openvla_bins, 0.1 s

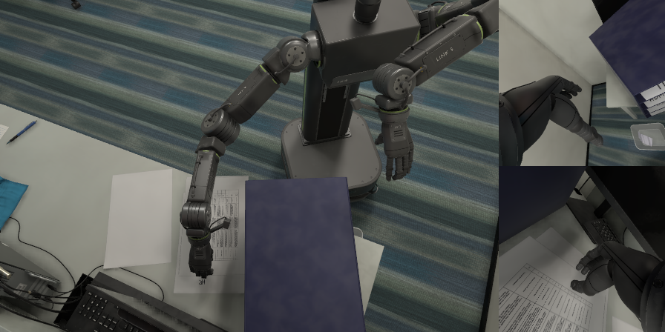R -118 297 1151, 10 43 89, -5 90 -43, 20, tips 13 23 104, 18 55 106, 3 55 105, -11 56 102, -23 57 92. L 328 -16 930, 9 44 89, -17 -88 45, 81, tips 13 10 103, 18 -89 104, 3 -90 105, -11 -90 102, -24 -88 86. Camera 1181, -9 -44 -89

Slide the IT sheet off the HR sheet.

128 129 128 128 128 128 65 128 128 128 128 128 128 128 128 128 128 128 128 128 128 128 128 128 128 128 128 128 255 128 128 128 128 128 128 128 128 128 128 128 128 128 128 128
